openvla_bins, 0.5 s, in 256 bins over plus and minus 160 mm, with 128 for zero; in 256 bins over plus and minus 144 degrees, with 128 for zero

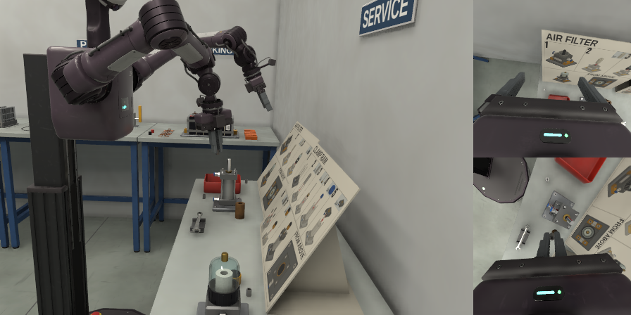R -63 -28 1202, 9 95 29, 82 -24 51, 9. L 119 -200 1464, 42 88 23, 4 23 -97, 110. Base. Camera 462, 4 -97 -23

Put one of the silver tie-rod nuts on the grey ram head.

140 146 180 125 109 129 0 128 128 129 128 128 128 255 128 128 128
